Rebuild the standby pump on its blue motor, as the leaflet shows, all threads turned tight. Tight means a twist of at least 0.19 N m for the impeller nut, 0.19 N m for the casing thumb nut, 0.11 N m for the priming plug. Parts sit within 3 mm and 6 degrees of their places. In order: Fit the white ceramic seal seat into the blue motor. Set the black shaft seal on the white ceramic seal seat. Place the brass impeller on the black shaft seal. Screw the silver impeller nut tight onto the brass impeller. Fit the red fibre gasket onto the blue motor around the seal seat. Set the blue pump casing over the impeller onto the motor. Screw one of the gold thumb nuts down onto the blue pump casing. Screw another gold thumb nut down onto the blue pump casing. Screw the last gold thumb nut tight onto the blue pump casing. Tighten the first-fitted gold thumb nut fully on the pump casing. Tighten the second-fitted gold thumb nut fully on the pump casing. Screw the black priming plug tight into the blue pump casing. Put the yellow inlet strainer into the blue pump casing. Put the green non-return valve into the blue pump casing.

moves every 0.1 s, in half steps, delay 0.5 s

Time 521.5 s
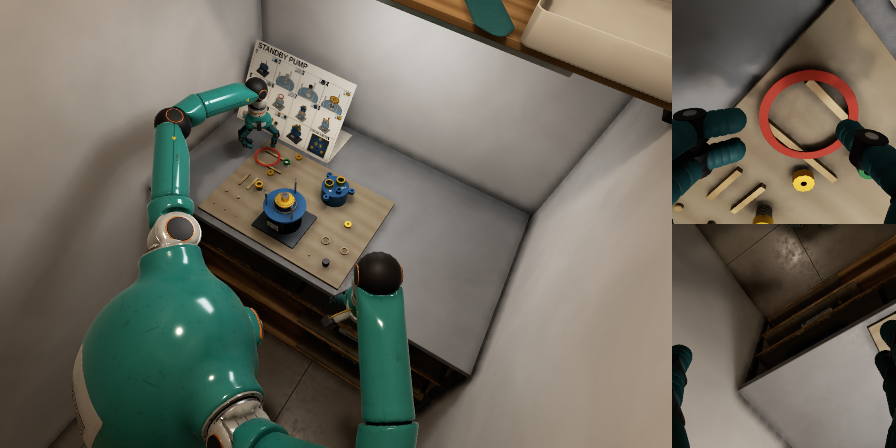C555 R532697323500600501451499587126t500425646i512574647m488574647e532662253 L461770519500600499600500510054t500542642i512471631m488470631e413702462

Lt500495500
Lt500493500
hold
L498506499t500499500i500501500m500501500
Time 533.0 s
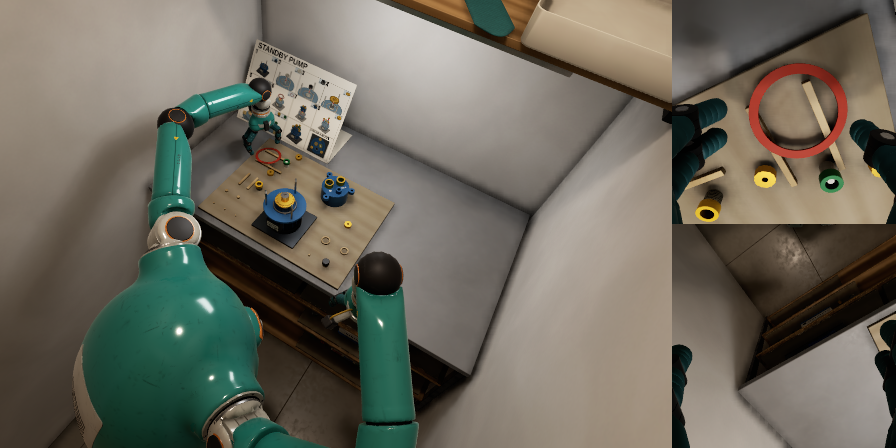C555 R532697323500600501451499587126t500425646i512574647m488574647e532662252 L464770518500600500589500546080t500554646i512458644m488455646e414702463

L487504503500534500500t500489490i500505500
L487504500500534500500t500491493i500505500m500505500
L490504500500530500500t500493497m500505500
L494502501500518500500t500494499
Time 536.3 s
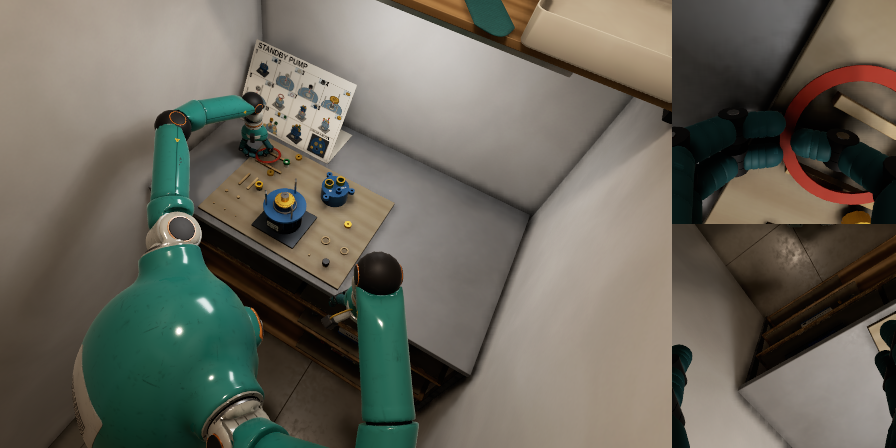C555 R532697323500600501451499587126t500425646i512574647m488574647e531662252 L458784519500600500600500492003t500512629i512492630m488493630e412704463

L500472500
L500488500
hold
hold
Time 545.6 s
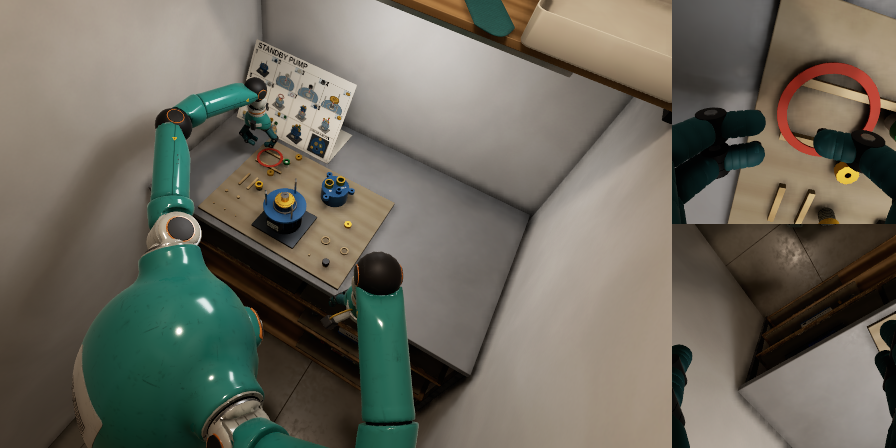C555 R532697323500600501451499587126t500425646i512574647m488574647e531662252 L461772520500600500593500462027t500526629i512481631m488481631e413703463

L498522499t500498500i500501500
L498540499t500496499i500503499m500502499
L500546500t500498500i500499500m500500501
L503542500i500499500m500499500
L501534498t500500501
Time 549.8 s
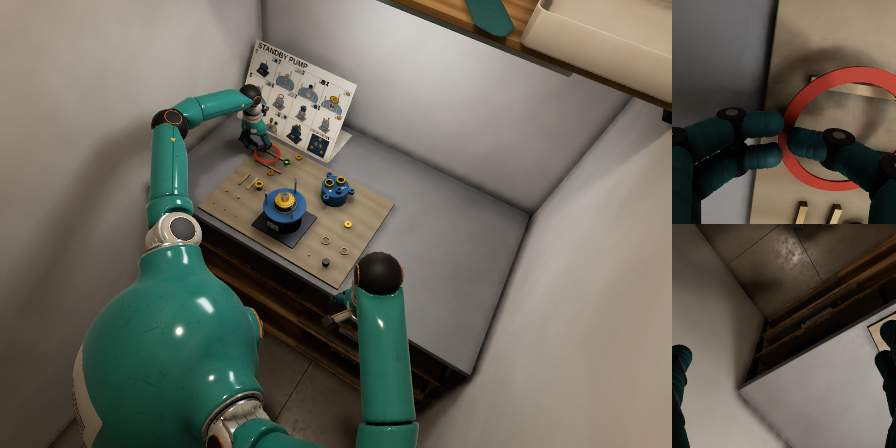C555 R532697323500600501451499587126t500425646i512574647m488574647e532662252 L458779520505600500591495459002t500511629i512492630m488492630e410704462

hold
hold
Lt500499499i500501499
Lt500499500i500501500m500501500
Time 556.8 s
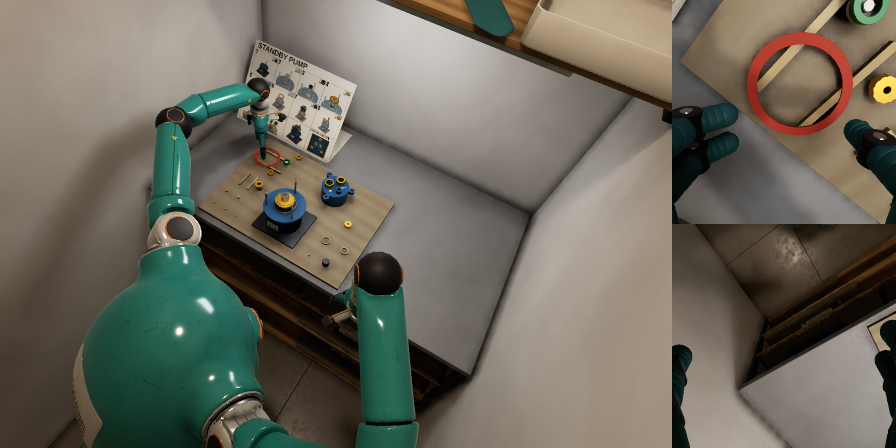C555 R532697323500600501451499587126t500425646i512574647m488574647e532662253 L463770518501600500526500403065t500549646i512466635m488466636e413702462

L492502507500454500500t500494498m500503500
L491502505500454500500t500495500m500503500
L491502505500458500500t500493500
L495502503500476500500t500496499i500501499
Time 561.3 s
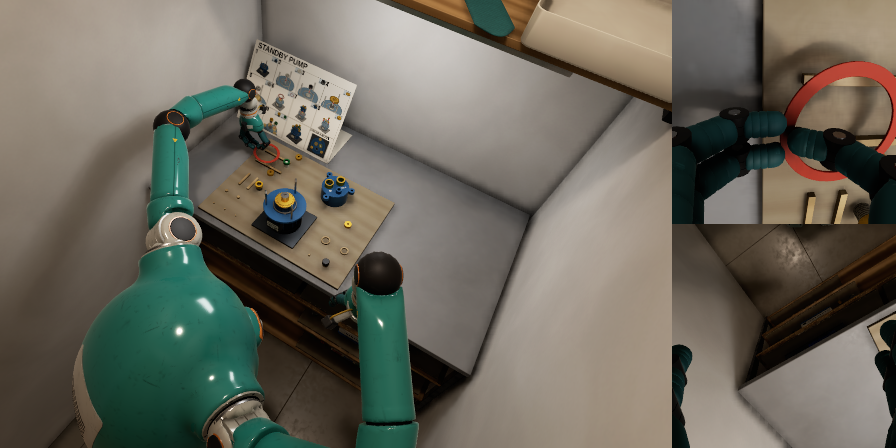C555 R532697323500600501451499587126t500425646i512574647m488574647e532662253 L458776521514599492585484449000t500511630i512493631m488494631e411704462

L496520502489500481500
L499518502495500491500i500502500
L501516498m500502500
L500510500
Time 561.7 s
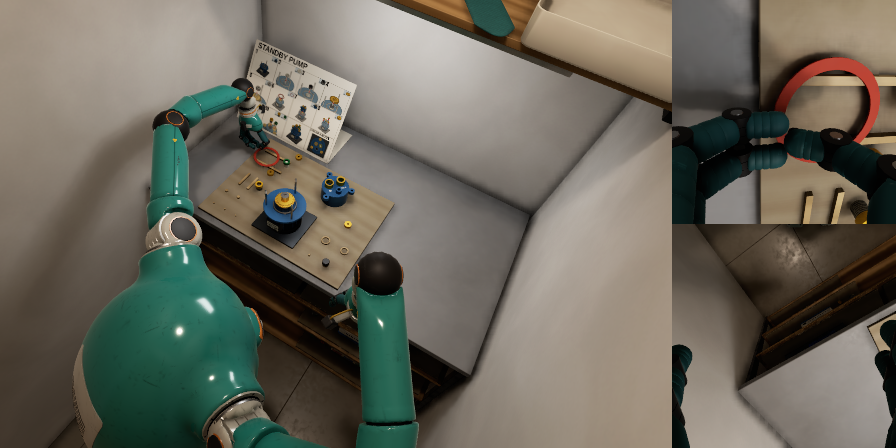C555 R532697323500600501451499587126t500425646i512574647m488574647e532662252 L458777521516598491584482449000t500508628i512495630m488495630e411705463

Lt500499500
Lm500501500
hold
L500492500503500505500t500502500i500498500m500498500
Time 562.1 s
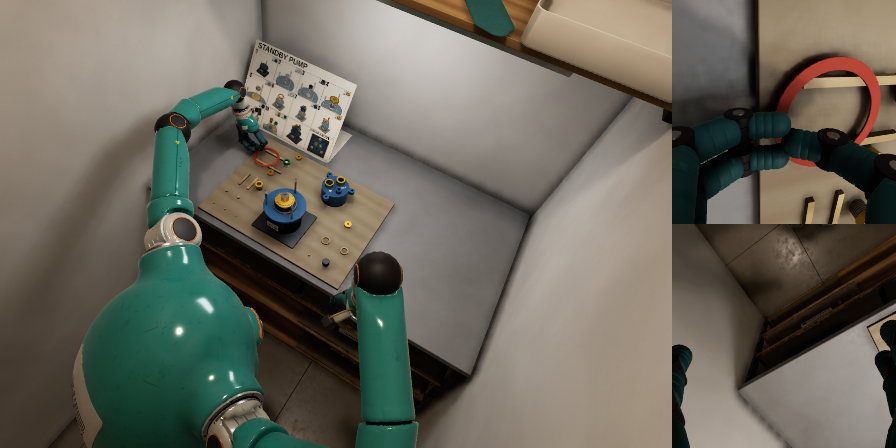C555 R532697323500600501451499587126t500425646i512574647m488574647e532662252 L458781521527595485581469451000t500507628i512496630m488496629e412708463

L501482498507500513500t500508502i500491501m500491501
L503482497511500519500t500512501i500487500m500487500
L503488497514500524500t500511501i500486501m500486501
L501494498516500528500i500491500m500491500
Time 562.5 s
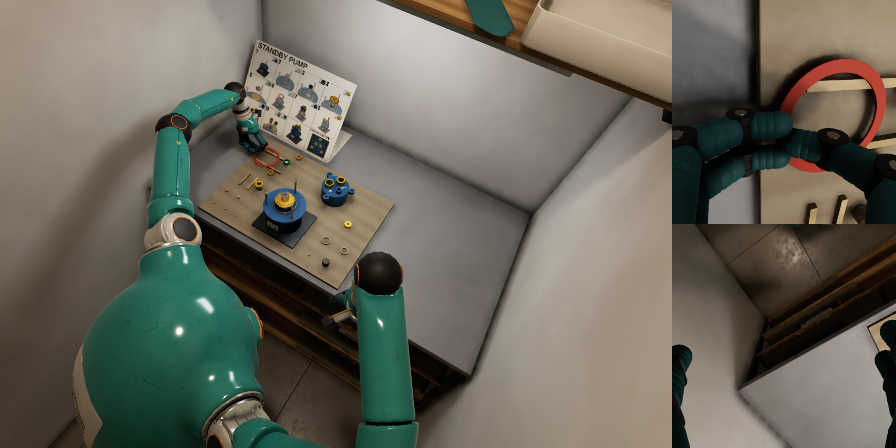C555 R532697323500600501451499587126t500425646i512574647m488574647e532662253 L458782521527595485582469451000t500507629i512497630m488497630e412708463

L503494500516500528500m500495500
L503496500511500519500
hold
hold
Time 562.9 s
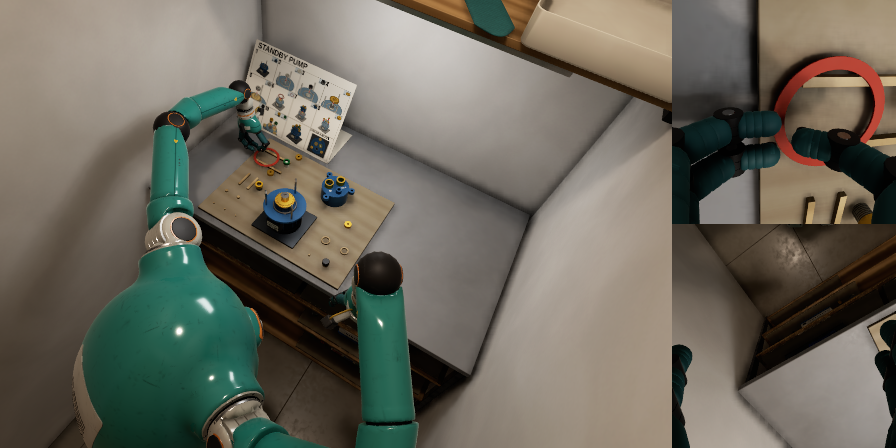C555 R532697323500600501451499587126t500425646i512574647m488574647e532662253 L458778520514599492585484449014t500517630i512486630m488486630e411705463

L500500500500500500500
hold
Lt500504504i500495504m500496504
Lt500518513i500481514m500481514
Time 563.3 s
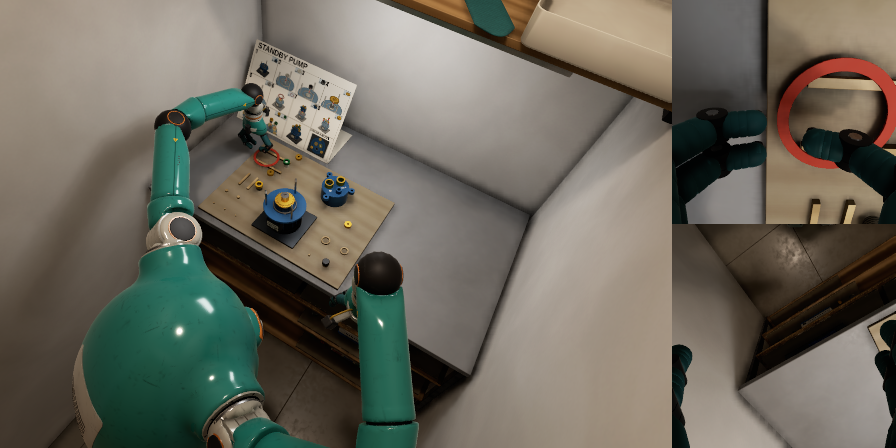C555 R532697323500600501451499587126t500425646i512574647m488574647e532662253 L458777521500600500586500448022t500520630i512481630m488481631e412704463

Lt500539517i500461517m500461517
Lt500544512i500457512m500456512
Lt500536503i500464503m500464503
Lt500521498
Lt500509498i500490498m500491498
Lm500496499
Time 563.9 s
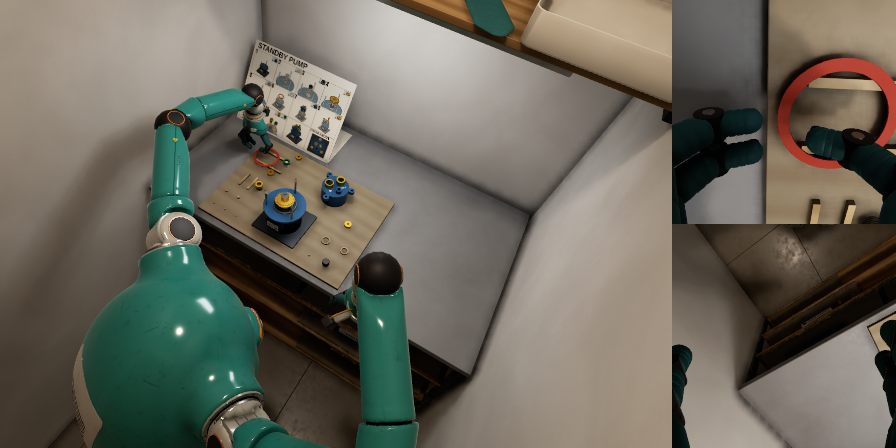C555 R532697323500600501451499587126t500425646i512574647m488574647e532662253 L458777521500600500586500448043t500531639i512470640m488471640e412704463

L501500498500496500500t500498499i500501499m500501499
L507494495500464500500t500489500i500511500m500510500
L515486491499424502500t500488500i500512500m500512500
L520482488499400502500i500505500m500505500
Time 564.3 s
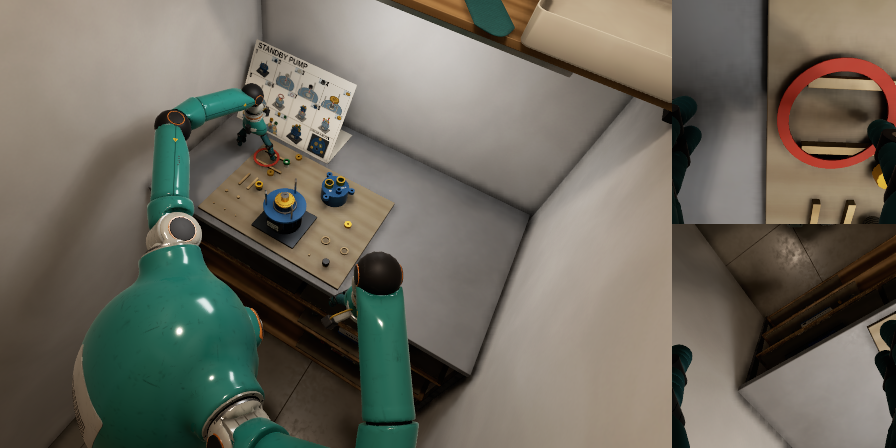C555 R532697323500600501451499587126t500425646i512574647m488574647e532662253 L458777521500600500586500448126t500574646i512429647m488429647e412704463

L523484488499394502500t500498501i500501501
L522484489499394502500t500501500i500503500m500503500
L523482488499394502500t500500499
L521482486500394500500t500498499i500503499
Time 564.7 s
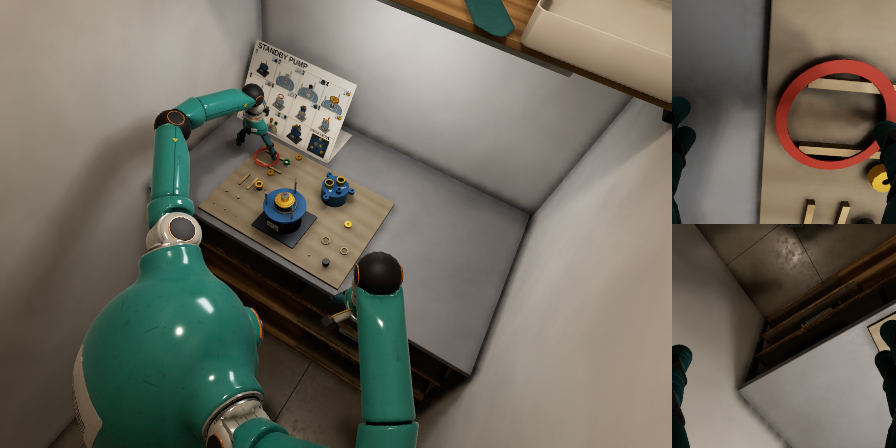C555 R532697323500600501451499587126t500425646i512574647m488574647e532662253 L459777520500600500594500465117t500568646i512433647m488433647e413704463

L520484488499396502500t500499500i500499500m500501500e508492499
L513488493499428502500t500495501i500502500m500503500e508492499
L507494498500472500500t500501500i500501500m500499500
Lt500497500i500504500m500502500
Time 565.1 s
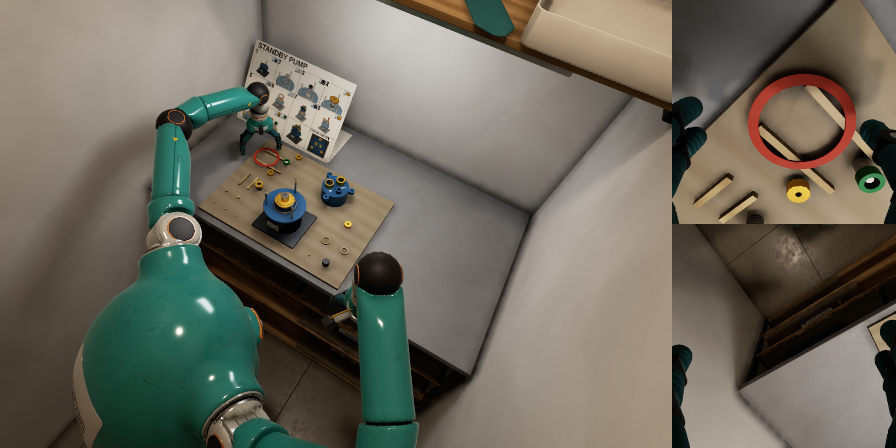C555 R532697323500600501451499587126t500425646i512574647m488574647e532662253 L464773517500600500591501541108t500564646i512438647m488438647e414703463

Lt500500499i500499500m500499500
L500502500i500499500
L500518500
L499538502
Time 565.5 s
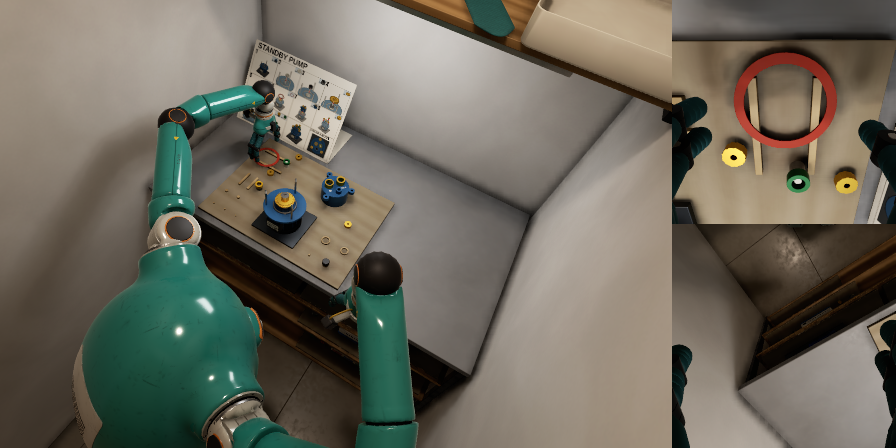C555 R532697323500600501451499587126t500425646i512574647m488574647e532662253 L468770515499600500552501586103t500561646i512440647m488441647e415702463

L500546503
L500540503
L500532500
L500526500
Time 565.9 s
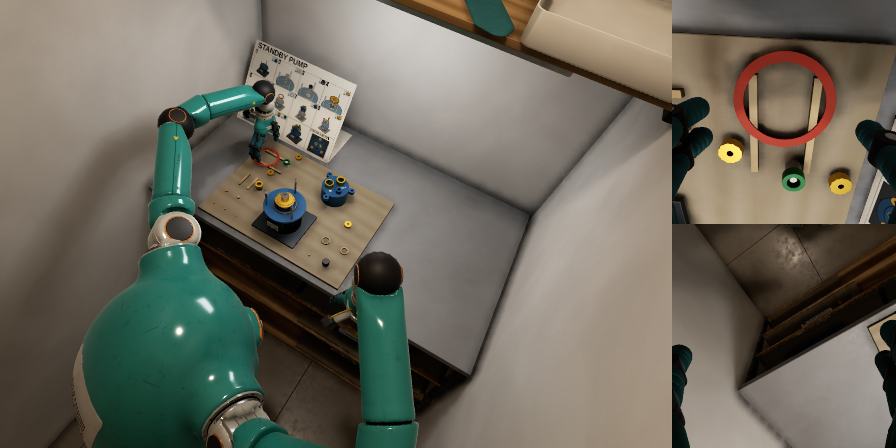C555 R532697323500600501451499587126t500425646i512574647m488574647e532662253 L468771515500600500551500586102t500560645i512441647m488440647e415702463

L500514500
L500506500
Lm500501500
Lt500493500i500506500m500506500
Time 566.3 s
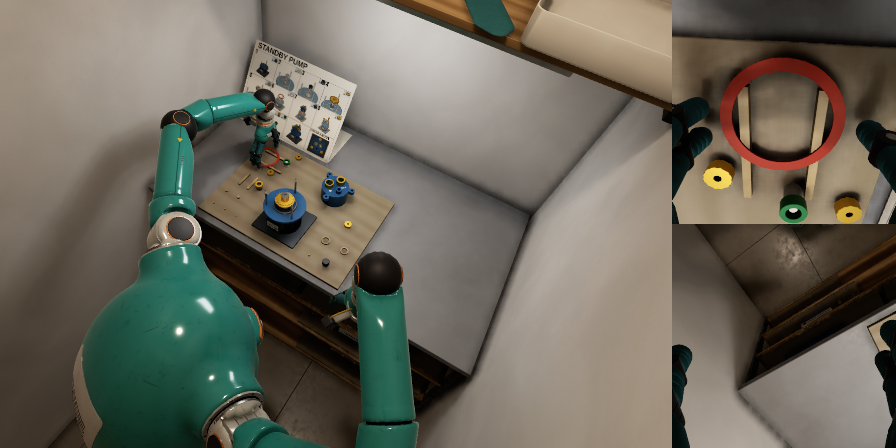C555 R532697323500600501451499587126t500425646i512574647m488574647e532662252 L467780516499600500551501586102t500560645i512441647m488440647e416705463

Lt500489500i500512500m500511500
Lt500491500i500506500m500506500
Lt500497501i500503501m500502501
Lt500496501i500503501m500503501
hold
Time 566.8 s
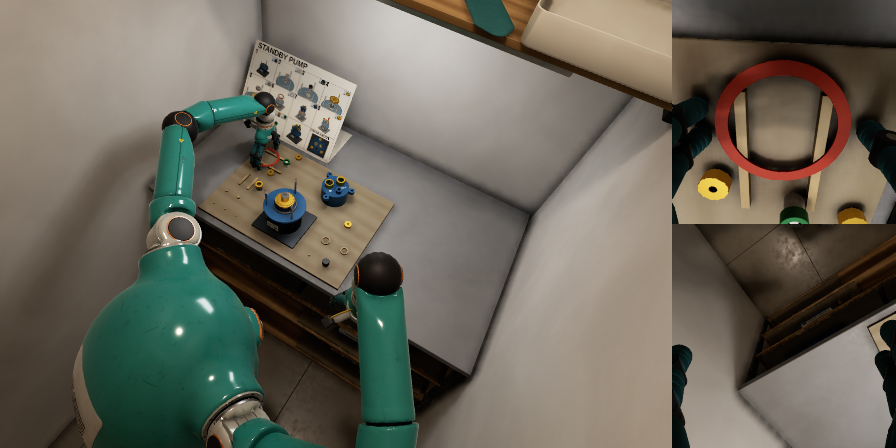C555 R532697323500600501451499587126t500425646i512574647m488574647e532662252 L467781516499600499552501586102t500560645i512441647m488441647e417706464

hold
Lt500496500i500505500m500504500
L500504500
L500496500
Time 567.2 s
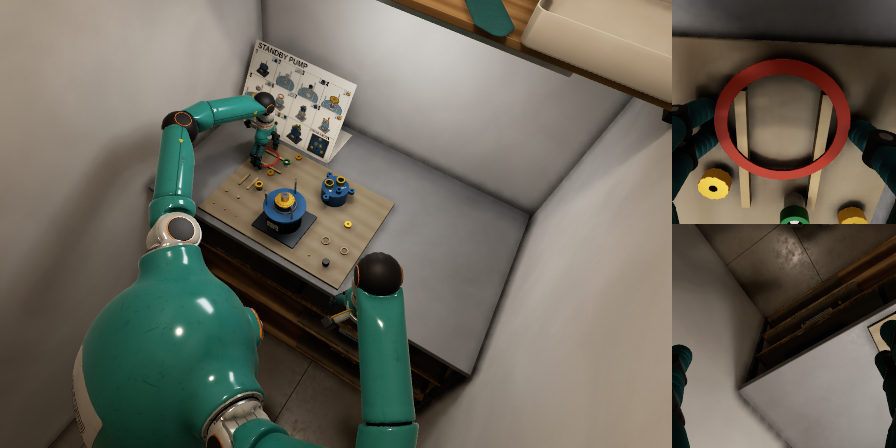C555 R532697323500600501451499587126t500425646i512574647m488574647e532662252 L467781516500600500552501586091t500553646i512446647m488446647e417705464

L499484502t500495500m500505500
L499470502
L500466500
hold
L500494500
hold
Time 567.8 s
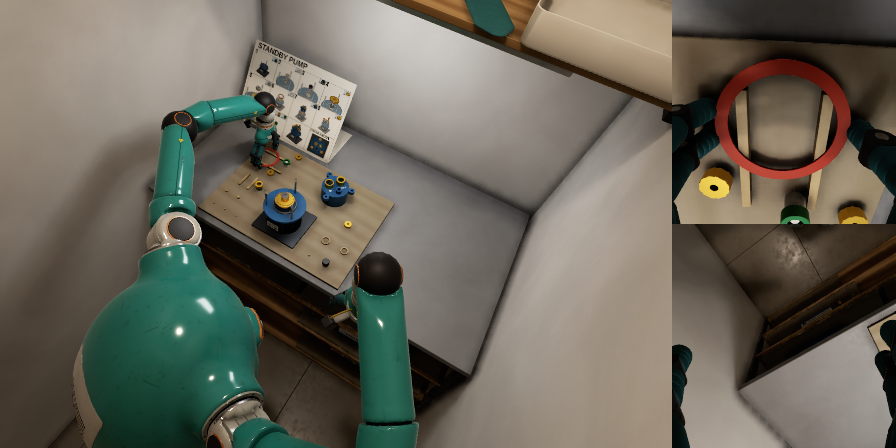C555 R532697324500600501451499587126t500425646i512574647m488574647e532662252 L467780516499600499552501586089t500553645i512447646m488447647e416705463

L500500500
L502492488500506500500
L510474465500524500500
L519452438500542500500
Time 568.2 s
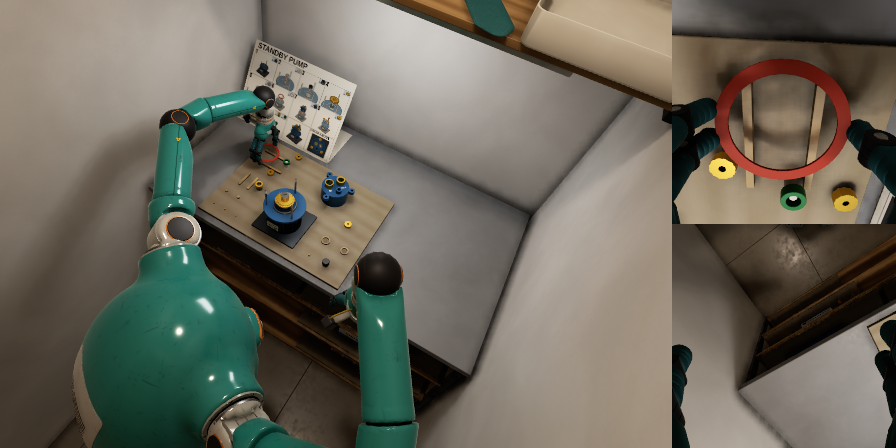C555 R532697323500600501451499587126t500425646i512574647m488574647e532662252 L467775516499600500552501586088t500553645i512447646m488447647e416704463

L526434416498558499500
L528426404498566499500
L529424400500570500500
L529424400500570500500
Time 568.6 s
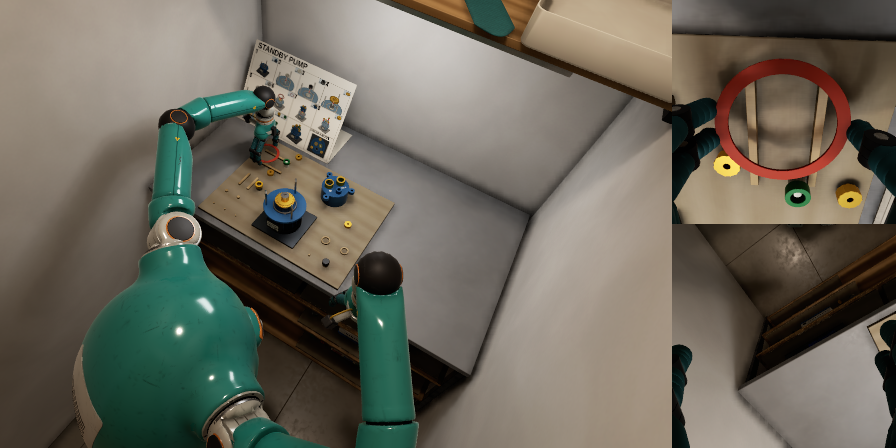C555 R532697324500600501451499587126t500425646i512574647m488574647e532662253 L468773512499600500558501582088t500553645i512447646m488447647e414702463

L529422400498570499500
L531424401497570500500
L531424401499570502500
L533434398500572500500
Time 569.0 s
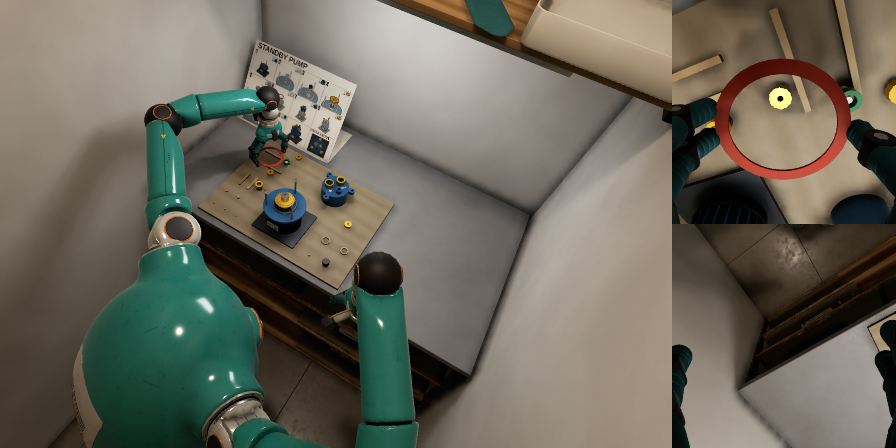C555 R532697323500600501451499587126t500425646i512574647m488574647e532662253 L474758493500600500588500547088t500553645i512447646m488447647e407697460

L534462394500574500500e530490504
L532490393497574500500
L530508406497566500500
L522516431498550499500
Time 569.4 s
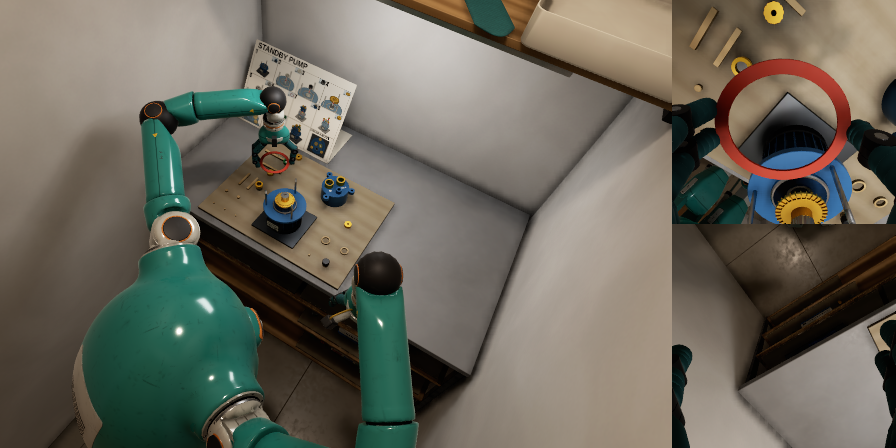C555 R532697323500600501451499587126t500425646i512574647m488574647e532662253 L481741472500600500600500497088t500553645i512447646m488447647e408694459

L510512465498526499500
hold
L500500500
hold
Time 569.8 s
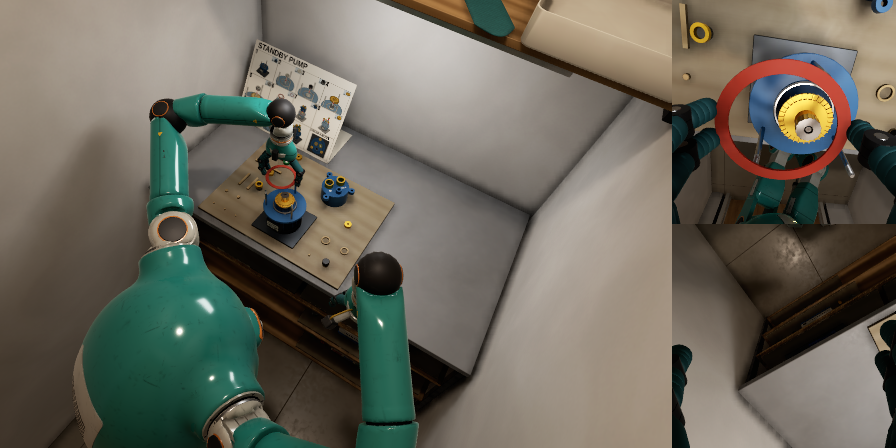C555 R532697323500600501451499587126t500425646i512574647m488574647e532663253 L488737450500600500584500446088t500553645i512447646m488447647e415693460

L502506501
L503522505
L502536507502500501500
L502544504
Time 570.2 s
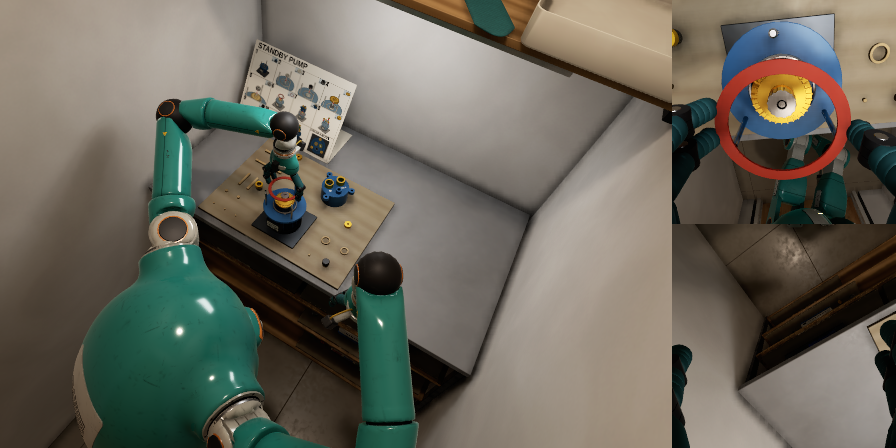C555 R532697323500600501451499587126t500425646i512574647m488574647e532663253 L489738445501600500578499437088t500553645i512447646m488447647e417693461

L502546501
L500546500
L500538500
L500520500
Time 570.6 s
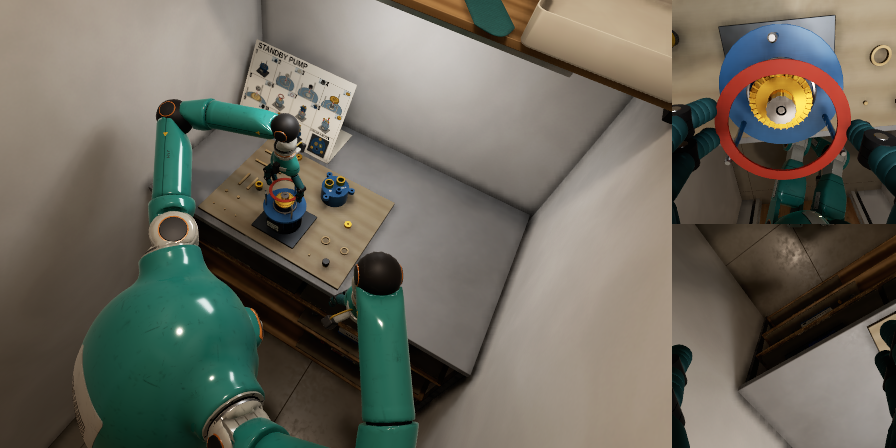C555 R532697323500600501451499587126t500425646i512574647m488574647e532663253 L490742446500600500578500437088t500553645i512447646m488447647e416694461

hold
hold
L500506500
L500512500
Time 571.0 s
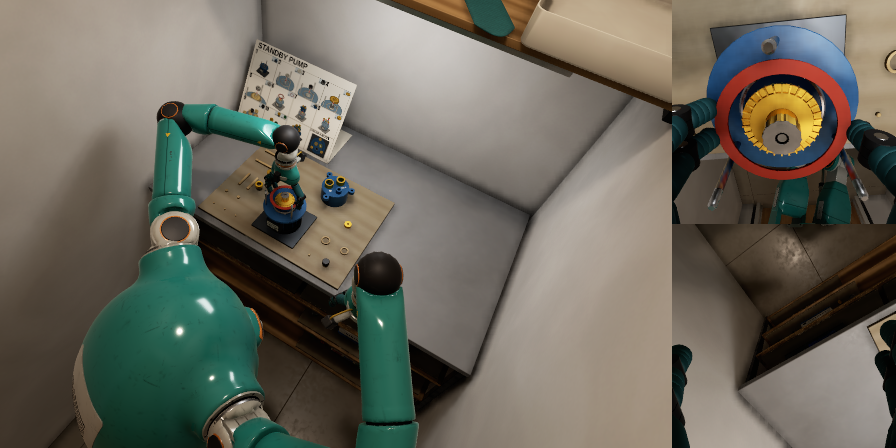C555 R532697323500600501451499587126t500425646i512574647m488574647e532663253 L490752446500600500578500437088t500553645i512447646m488447647e416696462

L497516500
L498516499
L500514500
L500512500
L500508500
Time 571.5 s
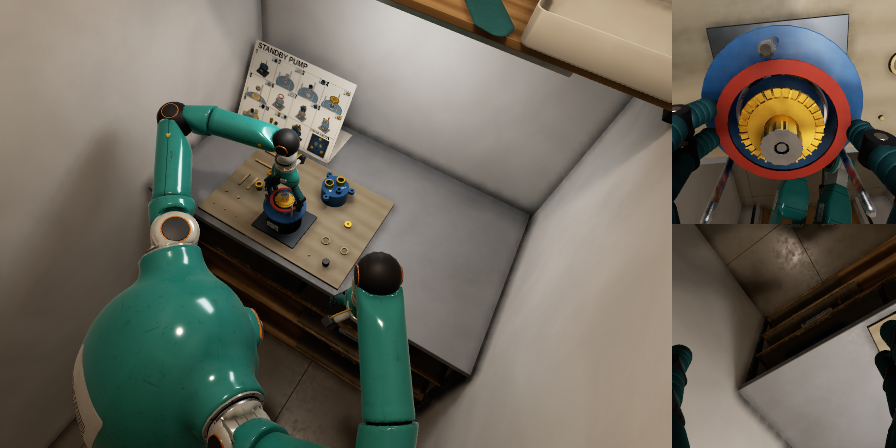C555 R532697323500600501451499587126t500425646i512574647m488574647e532663253 L490753446500600500578500437088t500553645i512447646m488447647e416696462

hold
hold
Lt500496500m500503500
Lt500499500i500501500m500501500
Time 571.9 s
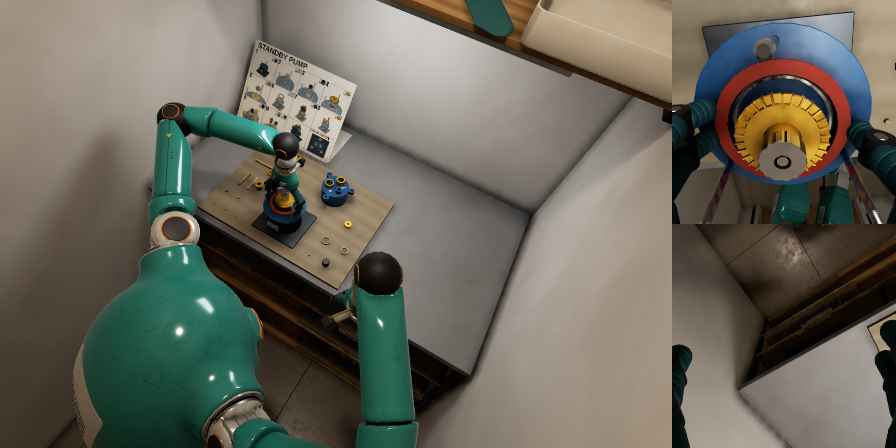C555 R532697323500600501451499587126t500425646i512574647m488574647e532663253 L490756446500600500578500437088t500553645i512447646m488447647e416697462

Lt500501500i500499500m500499500
Lt500502500i500497500m500498500
Lt500503500i500496500m500496500
Lt500504500i500495500m500495500
Li500495500m500495500
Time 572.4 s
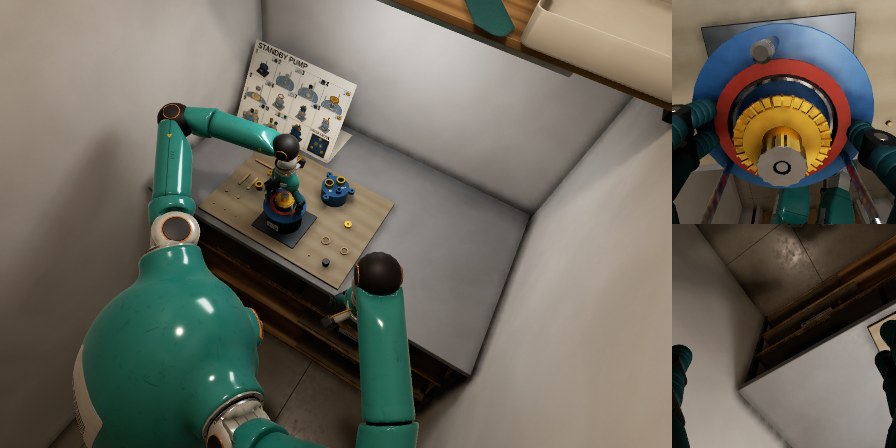C555 R532697323500600501451499587126t500425646i512574647m488574647e532663253 L490757446500600501578500437089t500553645i512447646m488447646e416697462

Li500496500m500496500
Li500496500m500496500
hold
L499500502
L497486500m500499500
